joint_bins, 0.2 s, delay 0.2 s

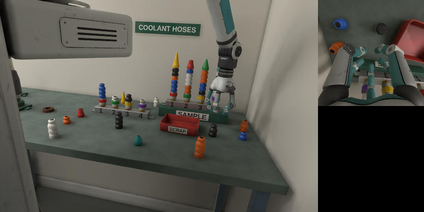R joints 8 63 80 0 38 -87, 663 -80 954, -1 0 -100, 19 98 0, 40, tips 0 -28 147, 27 -8 147, 17 23 147, -16 22 147, -27 -9 147. Torso joints 911. Base. Camera -85 -428 1231, 68 65 -33, 70 -71 6

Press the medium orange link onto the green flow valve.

135 150 86 129 150 111 64 128 128 128 128 128 128 128 128 128 128 128 128 128 128 128 128 128 128 128
